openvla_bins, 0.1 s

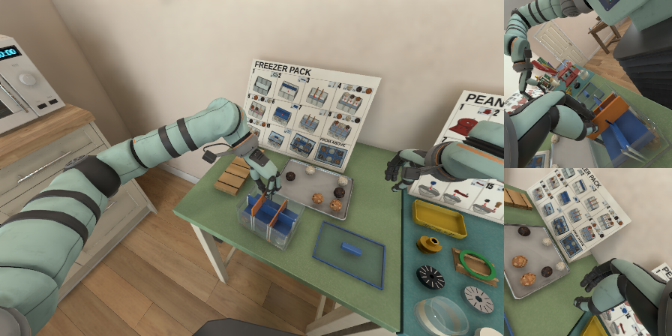R 321 32 438, 2 69 72, 19 -72 67, 18, tips 13 24 105, 20 54 105, 6 55 106. L 36 59 489, 11 75 65, -84 -29 47, 0, tips 13 -35 104, 20 -43 106, 6 -44 105. Base. Camera 500, -3 -69 -72

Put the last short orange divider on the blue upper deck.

128 128 128 128 128 128 56 128 128 128 128 128 128 128 128 128 128 129 130 128 128 128 0 128 128 128 128 128 128 128 128 128 128 128 128
